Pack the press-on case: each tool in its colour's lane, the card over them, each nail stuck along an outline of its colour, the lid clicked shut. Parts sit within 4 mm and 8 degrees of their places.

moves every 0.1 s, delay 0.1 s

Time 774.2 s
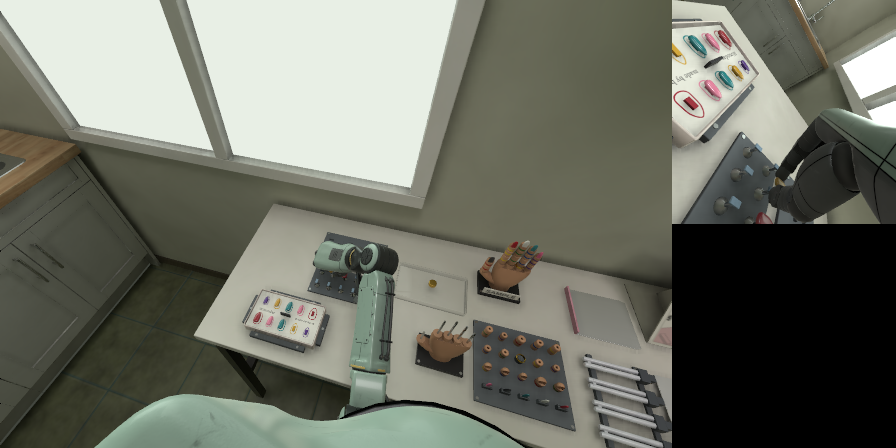C548 R496698382504593536407491536001t519542649i521570650m508553585r487549576e512666272 E541549

R480496466489500503500
R476498460489499503500
R475500458488499504500
R475500458488500504500
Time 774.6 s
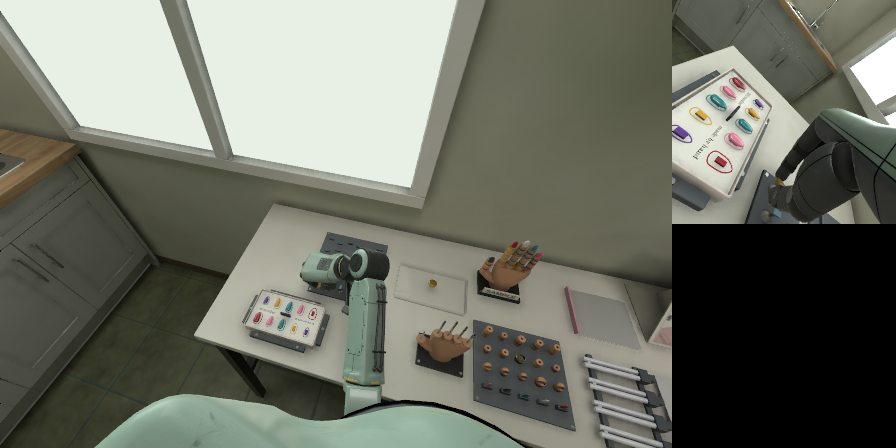C548 R485697363499598518407492537001t519542649i521570650m508553585r487549576e509668264 E541549

R475500459488500503500
R476501460488499503500
R479502464488499504500
R482503471489500504500
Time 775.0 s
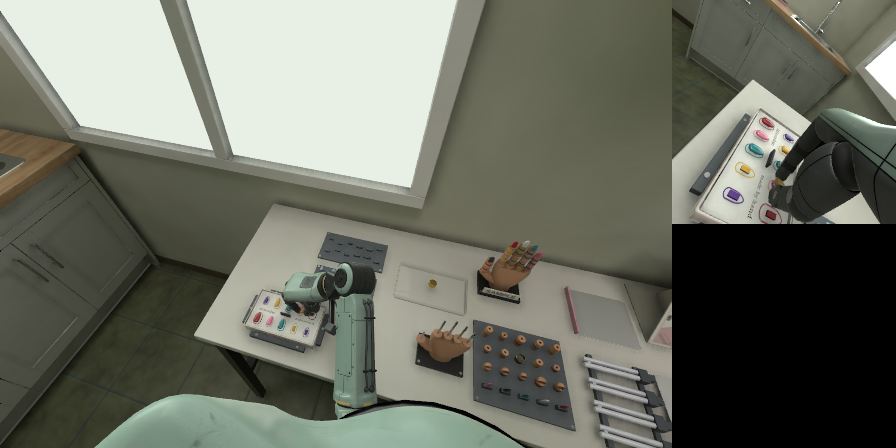C548 R476697347495600503407494538001t519542649i521570650m508553585r487549576e508669258 E541549

R488505482492500503500
R494506491495499502500
R498505496497500501500
hold
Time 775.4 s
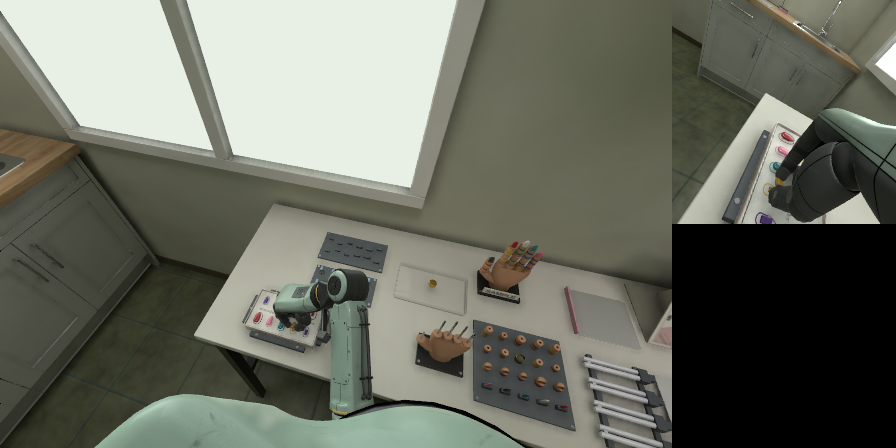C548 R471699339491599492408495538001t519542649i521570650m508553585r487549576e507669254 E541549

R501500500
hold
hold
hold
R499504500
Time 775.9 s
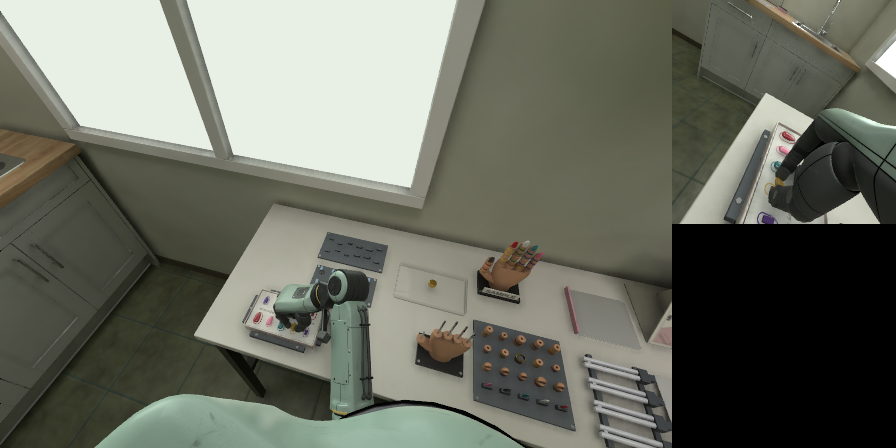C548 R471699339491599492408495538001t519542649i521570650m508553585r487549576e507669254 E541549

R498507500
R498507500
R499504500
R500502500
